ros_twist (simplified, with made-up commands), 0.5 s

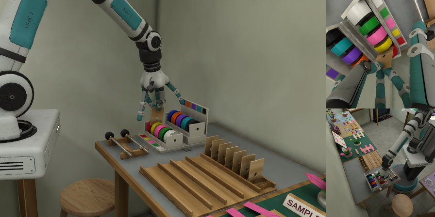R 504 312 122, 19 15 -97, -36 93 8, 1, tips 0 -7 146, 95 -31 143, 7 7 147, -6 7 148, -89 -29 145. Base. Camera 300 -808 448, 19 94 -28, 98 -18 4

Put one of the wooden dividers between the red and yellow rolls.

twist: {linear: {x: 0.007, y: 0.003, z: -0.051}, angular: {x: -0.03, y: 0.09, z: 0.00}}
gripper: {position: 0.000}
thumb: {thumb_x: 0.000, thumb_y: 0.000, thumb_z: 0.000}
index: {index_x: 0.000, index_y: 0.000, index_z: 0.000}
middle: {middle_x: 0.000, middle_y: 0.000, middle_z: 0.000}
ring: {ring_x: 0.000, ring_y: 0.000, ring_z: 0.000}
little: {little_x: 0.000, little_y: 0.000, little_z: 0.000}
cmd_vel: {linear: {x: 0.000, y: 0.000}, angular: {z: 0.000}}
